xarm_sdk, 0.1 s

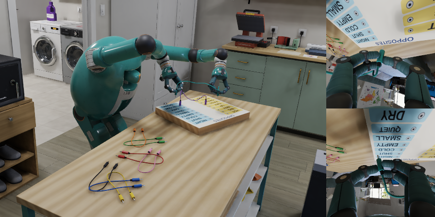R 454 -17 163, 61 -22 -76, 31 95 -3, 4, tips 0 -13 130, 12 10 131, -12 6 130. L 643 109 163, 24 -54 -80, 74 64 -21, 2, tips 0 12 130, 12 -10 132, -12 -5 130. Base. Camera 1199 -1539 705, -45 82 -35, 87 49 6
right.set_servo_cartesian([453.5, -17.1, 162.6, -178.0, 40.2, 163.5])
right.set_gripper_position(26)
right.move_thumb(0.0, -12.7, 130.0)
right.move_index(11.5, 9.9, 131.4)
right.move_middle(-11.5, 6.5, 130.1)
left.set_servo_cartesian([643.2, 109.2, 162.8, -165.1, 33.6, 139.3])
left.set_gripper_position(15)
left.move_thumb(0.0, 11.7, 130.4)
left.move_index(11.5, -10.1, 131.9)
left.move_middle(-11.5, -5.1, 130.2)
base.move(0.0, 0.0, 0.0)

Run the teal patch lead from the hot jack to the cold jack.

right.set_servo_cartesian([468.8, 1.7, 192.2, -181.5, 36.7, 166.3])
right.set_gripper_position(0)
right.move_thumb(0.0, -6.1, 126.5)
right.move_index(11.5, 0.7, 126.2)
right.move_middle(-11.5, 4.3, 129.1)
left.set_servo_cartesian([655.3, 136.8, 153.8, -165.6, 34.0, 139.0])
left.set_gripper_position(0)
left.move_thumb(0.0, 5.8, 126.5)
left.move_index(11.5, -2.1, 127.9)
left.move_middle(-11.5, -3.0, 128.8)
